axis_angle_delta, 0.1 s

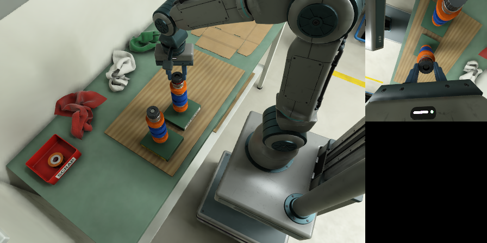R 423 -42 1067, 0 0 -100, 92 39 0, 37. Base. Camera 142 404 1693, 26 -42 -87, -89 -44 -6

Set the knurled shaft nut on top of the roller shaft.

position: 0.0 0.1 -0.1; rotation: 0.00 0.02 -1.00 31.0; gripper: 2.7
base: 0.0 0.0 0.0
